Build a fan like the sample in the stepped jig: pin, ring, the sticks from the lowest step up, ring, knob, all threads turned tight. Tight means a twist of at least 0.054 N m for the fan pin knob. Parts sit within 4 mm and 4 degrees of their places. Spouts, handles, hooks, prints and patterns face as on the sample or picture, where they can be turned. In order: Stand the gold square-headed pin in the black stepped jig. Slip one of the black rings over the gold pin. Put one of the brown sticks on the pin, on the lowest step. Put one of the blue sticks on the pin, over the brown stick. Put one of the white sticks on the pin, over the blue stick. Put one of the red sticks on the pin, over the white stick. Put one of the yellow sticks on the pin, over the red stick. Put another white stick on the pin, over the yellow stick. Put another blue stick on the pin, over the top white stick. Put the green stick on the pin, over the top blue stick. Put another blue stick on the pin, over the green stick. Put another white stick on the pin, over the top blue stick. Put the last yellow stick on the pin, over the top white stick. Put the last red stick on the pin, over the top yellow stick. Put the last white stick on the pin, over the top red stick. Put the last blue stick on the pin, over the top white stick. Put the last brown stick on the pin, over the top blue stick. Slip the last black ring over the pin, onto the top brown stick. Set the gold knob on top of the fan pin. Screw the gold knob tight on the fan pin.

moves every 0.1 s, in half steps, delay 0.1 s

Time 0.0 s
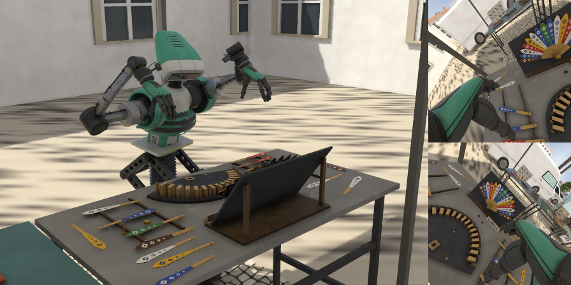C516 R447605709500600500582500443096t515488623i521606624m504606625r487607622l472604602e373619741 L539602766500600500418500557096t515512623i521394624m504394625r487393622l472396602e535588857

hold
Lm500502500
Li498500500m500519499r500511501l500502501
Li496500500m500544485r500542494l502524507
Li495500500m502555462r502563467l506554496
Lm502541456r503551448l507561468
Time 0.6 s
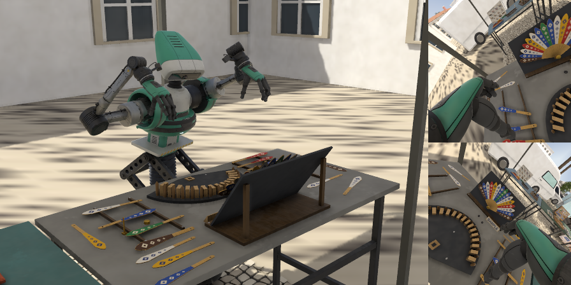C516 R447605709500600500582500443096t515488623i521606624m504606625r487607622l472604602e373619741 L539602766500600500418500557080t515512623i517394624m504439609r488437613l474423609e535588857

Li498500500m502518469l505539455
Ll501511465
Lm500501494l500499484
Lm500500495r500499495l500499494
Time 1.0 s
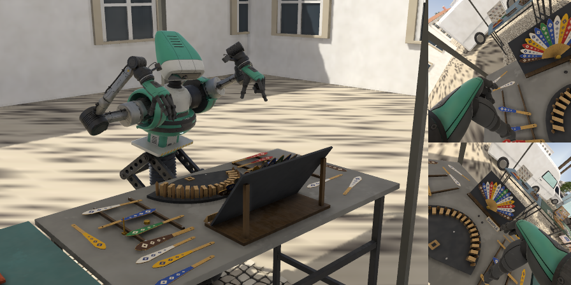C516 R447605709500600500582500443096t515488623i521606624m504606625r487607622l472604602e373619741 L539602766500600500418500557071t515512623i516395624m506457578r490461571l478461563e535588857

Rm500498500 Ll501500497
Ri498500500m500481499r500489501l500498501
Ri496500500m500456485r500458494l502476507
Ri495500500m502445462r502437467l506446496
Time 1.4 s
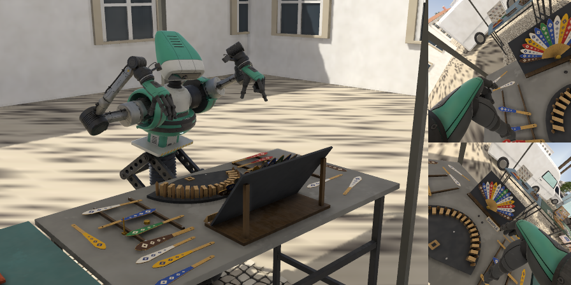C516 R447605709500600500582500443092t515488623i519606624m504584623r487590622l472598605e373619741 L539602766500600500418500557072t515512623i515394624m506457574r490460566l479461560e535588857

Rm502459456r503449447l507439468
Ri498500500m502482469r502477457l505461455
Rl501488464
Rm500499494r500500496l500500486
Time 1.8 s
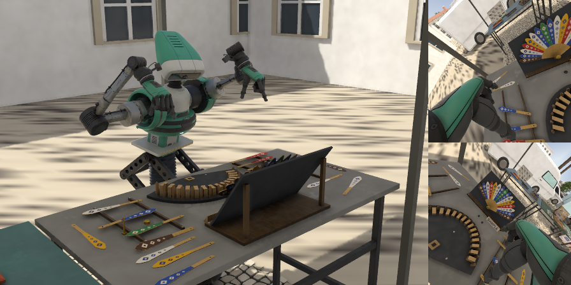C516 R447605709500600500582500443072t515488623i516605624m506544579r490540571l479538566e373619741 L539602766500600500418500557072t515512623i515394624m506457574r490460566l479461560e535588857

Rm500500495r500500498l501500497
R498492501r500500498l501500498 L499490502e497488503
R497476503r500500498e501486498 L497474503e488464509
R497462503499500498500r500500498e505474496 L497460503499500498500e483448513
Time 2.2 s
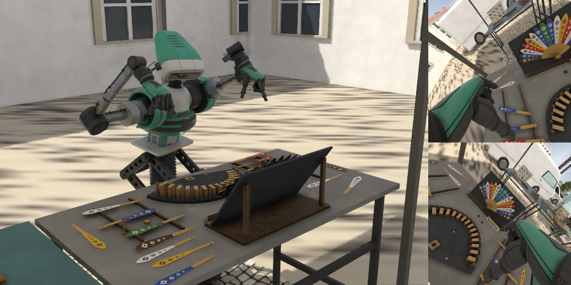C516 R447603709500600500582500443072t515488623i515605624m506544574r490540569l479538562e373617740 L539599766500600501418500557072t515512623i515394624m506457574r490460566l479461560e534585858

R499464502r500500498l500501499e503470497 L499464502e484450511
R502476499500500500500e502476499 L500478500500500500500e489462507
R504496499r500500498l500501499e514502492 L503498497e497484505
Rr500501499e514512492
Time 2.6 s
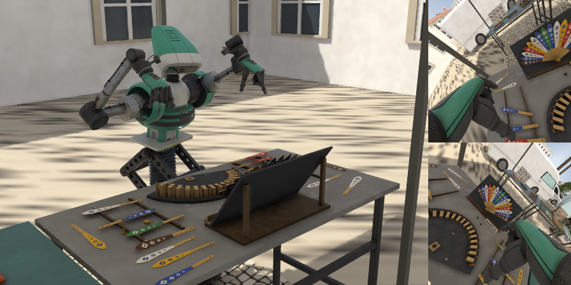C516 R446598709501600500582499442072t515488623i515605624m506544574r490540567l479539560e374613740 L538595767500600501418500557072t515512623i515394624m506457574r490460566l479461560e531577859

R506504498
hold
hold
B501500497
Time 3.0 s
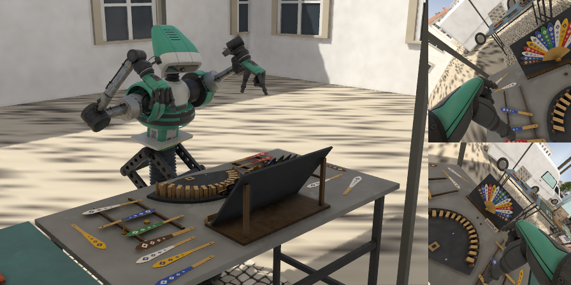C516 R447599709500600500582500443072t515488623i515605624m506544574r490540566l479539560e375615739 L539595766500600501418500557072t515512623i515394624m506457574r490460566l479461560e532577860

B506501488
B514502474
B523503459
B530504446
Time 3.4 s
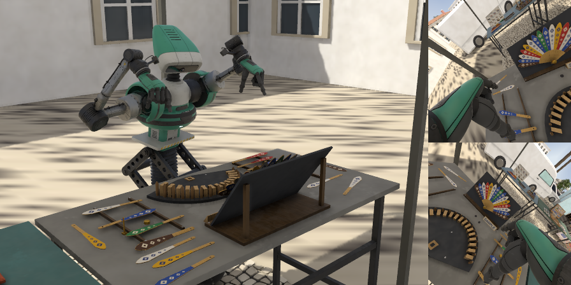C516 R441598707501600500578499437072t515488623i515605624m506544574r490540566l479539560e372614741 L536595758501600500422500563072t515512623i515394624m506457574r490460566l479461560e536577851

B534505437
B537505431
B539504428
B539504428
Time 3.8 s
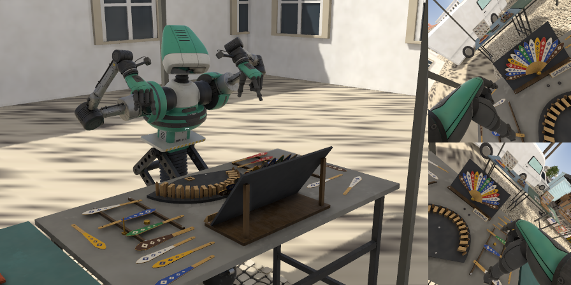C516 R426599700500600500564500424072t515488623i515605624m506544574r490540566l479539560e364615747 L530595732500600500435500576072t515512623i515394624m506457574r490460566l479461560e547577824

B536504433
B531504441
B526503451
B519503464
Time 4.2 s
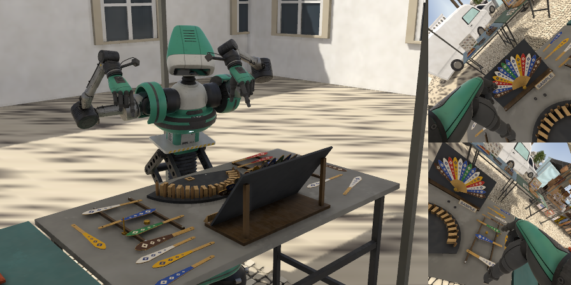C516 R412599696500600500550500414072t515488623i515605624m506544574r490540566l479539560e358615754 L519595710500600501449500586072t515512623i515394624m506457574r490460566l479461560e551577798

B511502480
hold
hold
hold
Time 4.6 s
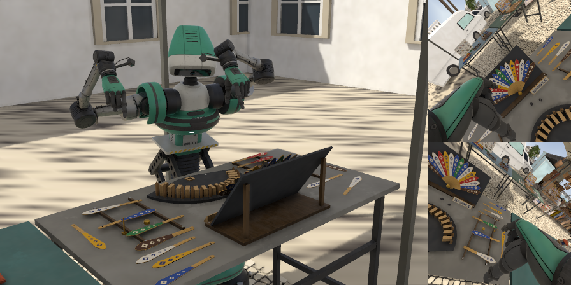C516 R408599696501600500547500412072t515488623i515605624m506544574r490540566l479539560e357614756 L516595706501600501453500588072t515512623i515394624m506457574r490460566l479461560e551577793

hold
hold
hold
hold
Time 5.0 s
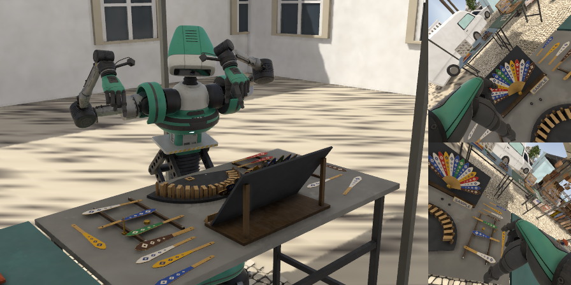C516 R408599696500600500547500412072t515488623i515605624m506544574r490540566l479539560e357614756 L516595706501600500453500588072t515512623i515394624m506457574r490460566l479461560e551577793

hold
hold
L498500501
L496502499499500504500
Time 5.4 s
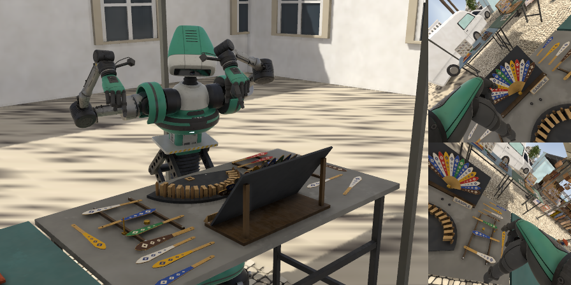C516 R408599696500600500547500412072t515488623i515605624m506544574r490540566l479539560e357614756 L516595706501600500452500588072t515512623i515394624m506457574r490460566l479461560e551577793

L489506497501500510500
L482508496500500516500e502502501
L474510497500500523500e505500505
L470510496499500527500e507502502
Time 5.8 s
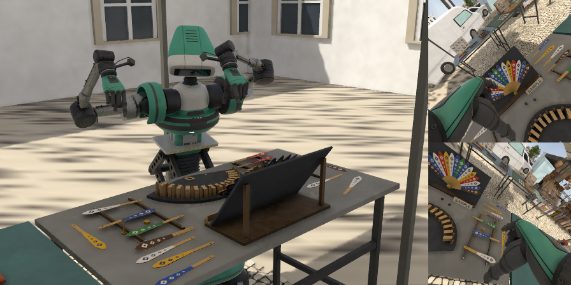C516 R408599696500600500547500412072t515488623i515605624m506544574r490540566l479539560e358615756 L512597705490599500453495588072t515512623i515394624m506457574r490460566l479461560e552578793

L464512495501500533500e506504500
L457512495501498541500e511508503
L451508495502496547500e511510501
L445502494505494555500e511510501
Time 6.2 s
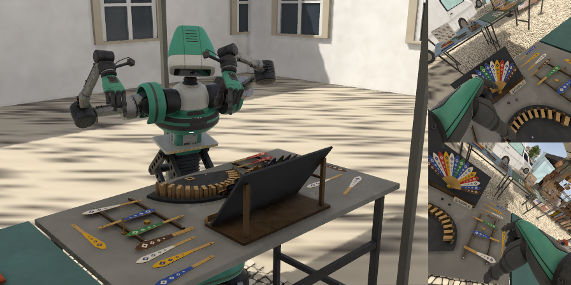C516 R408599696501600500547500412072t515488623i515605624m506544574r490540566l479539560e357614756 L502599705463593501455481587072t515512623i515394624m506457574r490460566l479461560e554579793

L441494495506492561500e511510501
L441486495508488566500e513512501
L442476493511484572500e513512503
L446466492515480579500e516512504
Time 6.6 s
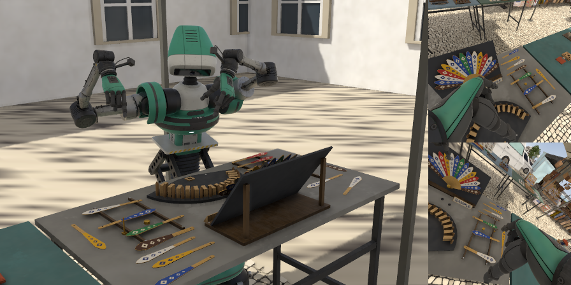C516 R408599696501600500547500412072t515488623i515605624m506544574r490540566l479539560e357614756 L488595703426567502462456582072t515512623i515394624m506457574r490460566l479461560e556581793

L453454488519476584500e515512502
L462442483524474589500e515516502
L479432477530472594500e515516502
L498426469535468598500e518518504
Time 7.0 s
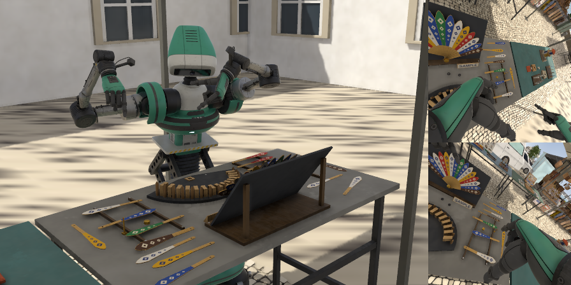C516 R408599696501600500547500412072t515488623i515605624m506544574r490540566l479539560e358615756 L479582700401513492485426566072t515512623i515394624m506457574r490460566l479461560e559584794

L520422459540464601500e519516507
L543426451545462606500e518516505
L567434442550462609500e519520507
L587448439555462611500e519522507
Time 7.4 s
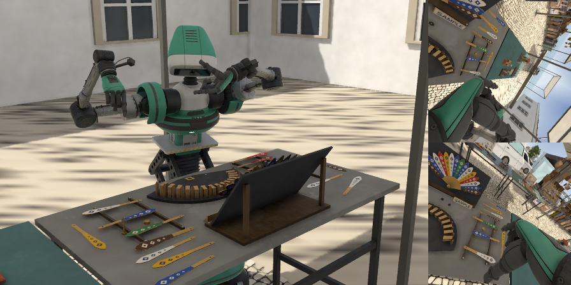C516 R408599696501600500547500412072t515488623i515605624m506544574r490540566l479539560e357614756 L487565689421452461532414541072t515512623i515394624m506457574r490460566l479461560e562587795

Re498500501 L598466440560466614500e518522505
L588482449567474617500e516518504
L564498462571484617500e511516503
L530496480571494617500e506508500
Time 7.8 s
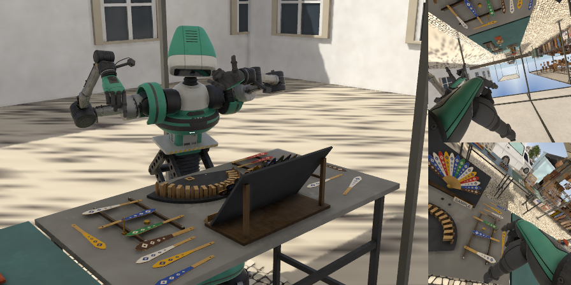C516 R408599696500600500547500412072t515488623i515605624m506544574r490540566l479539560e357614756 L506559676481441422585450517072t515512623i515394624m506457574r490460566l479461560e565590796

L508504490568500614500e500508494
L506504490564496605500
L517508487563488593500
L529528486564482582500e496508495
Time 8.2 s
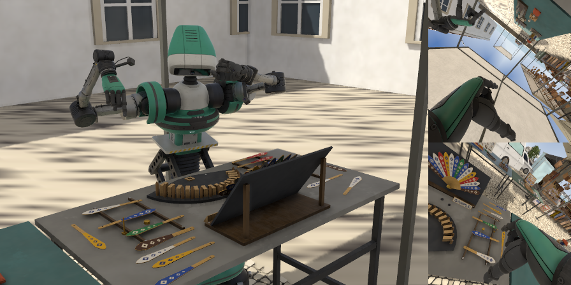C516 R408599696501600500547500412072t515488623i515605624m506544574r490540566l479539560e357614756 L510562672515485402598515513072t515512623i515394624m506457574r490460566l479461560e565591796

L531538492567482571500e496508495
L519556503571486562500e496508495
L506564521575492554500e498500499
L510578539578494543500e503500503
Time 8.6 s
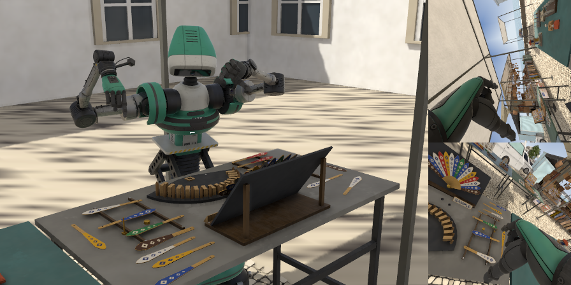C516 R408599696500600500547500412072t515488623i515605624m506544574r490540566l479539560e357614756 L515575673520542411581544539072t515512623i515394624m506457574r490460566l479461560e564592794

L553598550580492528500e516506514
L644622558579486510500e536502534
L738644576576480492500e558506561
L785644603568480484500e565504580
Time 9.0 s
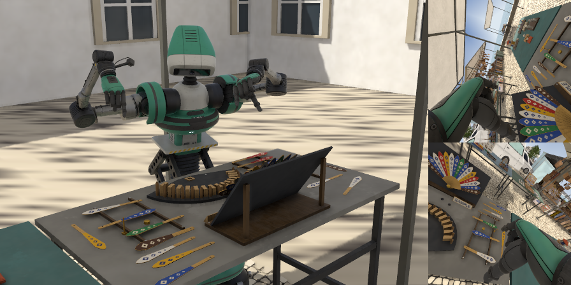C516 R408598696501600500547499412072t515488623i515605624m506544574r490540566l479539560e357614756 L541600686522583448572522565072t515512623i515394624m506457574r490460566l479461560e571593801

L778636632563484487500e561516581
L747608653554490494500e553508581
L712606670550496501500e545512583
L678586675544500509500e535510582
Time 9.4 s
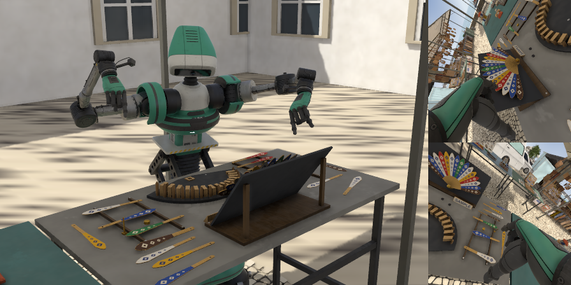C516 R408599696500600500547500412072t515488623i515605624m506544574r490540566l479539560e357614756 L592626716529595485568491573072t515512623i515394624m506457574r490460566l479461560e583596819

L648576677537502515500e529514575
L620568675531502521500e523516570
L595558667523504523500e520516567
L575548654516504522500e513516565
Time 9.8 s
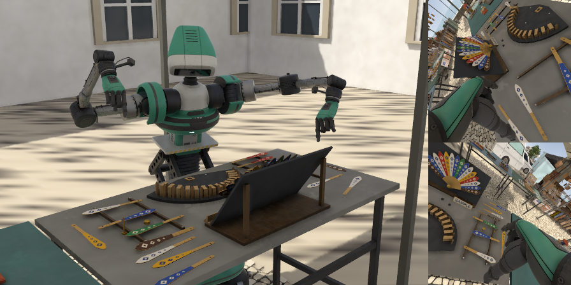C516 R408599696501600500547500412072t515488623i515605624m506544574r490540566l479539560e357614756 L617640752515599505571486568072t515512623i515394624m506457574r490460566l479461560e588599834

L557544640512504522500e510518559
L542536625508504521500e507514550
L532530611505504519500e504514545
L524522595501504518500e504510536
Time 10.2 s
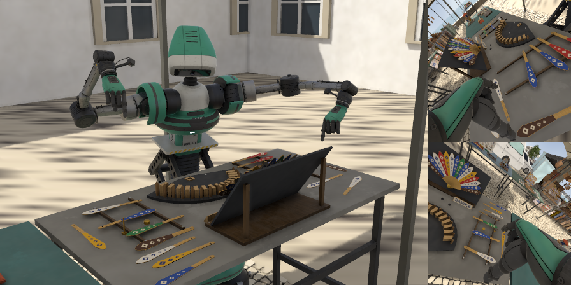C516 R408598696501600500547500412072t515488623i515605624m506544574r490540566l479539560e357614756 L626647778500599510575493565072t515512623i515394624m506457574r490460566l479461560e590602845

L517522578500502515500e503512528
L512514559499502513500e498510523
L507508542500502508500e500506515
L503506526e502502508
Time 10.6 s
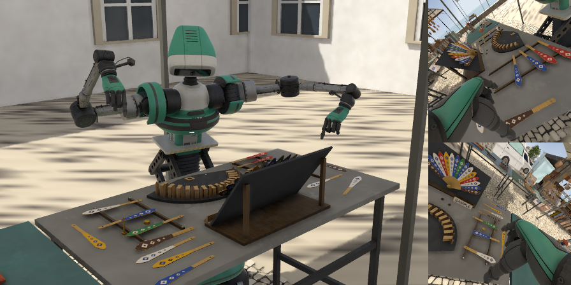C516 R408599696500600500547500412072t515488623i515605624m506544574r490540566l479539560e357614756 L629651791491599510577501564072t515512623i515394624m506457574r490460566l479461560e590605851

L501502512501500502500
hold
L500500500
hold
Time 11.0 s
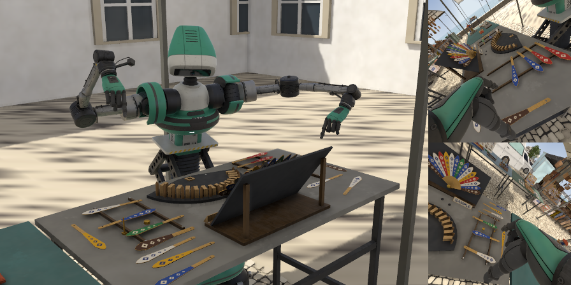C516 R408599696500600500547500412072t515488623i515605624m506544574r490540566l479539560e357614756 L629651793490599510577501564072t515512623i515394624m506457574r490460566l479461560e590605851

hold
R499500498
R496504493501502498500
R491508482502506493500
R483514469502510491500e503516497
R480520456503514489500e505524495
